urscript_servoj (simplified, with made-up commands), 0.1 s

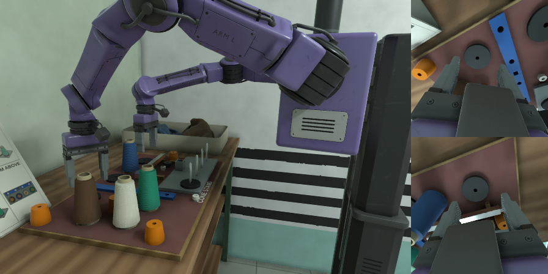R joints 95 1 64 48 -42 -89 67, 615 -23 76, -1 0 -100, 4 -100 0, 76. L joints 121 28 25 81 -29 -63 10, 577 293 72, 0 0 -100, -46 -89 0, 69. Torso joints 736. Base. Camera 62 762 341, 37 -90 -23, -92 -38 3
right: servoj([1.6578, 0.0217, 1.1212, 0.8443, -0.7275, -1.5606, 1.1667])
right: rq_move(49)
left: servoj([2.1176, 0.4947, 0.4278, 1.4153, -0.5084, -1.0916, 0.1791])
left: rq_move(67)
set_torso([0.736])
set_base([0.000, 0.000, 0.0000])

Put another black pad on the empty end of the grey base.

right: servoj([1.6429, -0.0012, 1.1190, 0.8037, -0.7335, -1.5510, 1.1495])
left: servoj([2.1177, 0.4940, 0.4278, 1.4157, -0.5081, -1.0917, 0.1801])
set_base([0.000, 0.000, -0.0002])
